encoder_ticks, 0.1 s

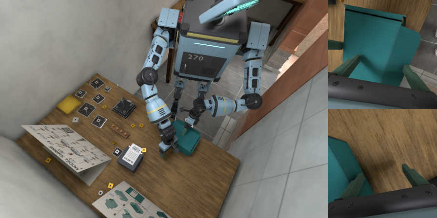R joints 92 13 -117 55 97 -46 -10, 607 -114 72, 21 14 -97, 79 -60 9, 97. L joints 66 16 -87 97 35 -73 -28, 437 -23 79, 38 -19 -91, -84 35 -42, 110. Torso joints 503. Base. Camera 917 -154 1116, -50 -3 -86, -16 98 6
3093,2197,714,2675,3149,1521,1935,97,2802,2231,1055,3154,2442,1217,1727,110,503,0,0,2048

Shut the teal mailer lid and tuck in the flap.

3094,2198,712,2681,3147,1522,1941,98,2824,2221,1070,3153,2514,1167,1705,110,503,0,0,2048
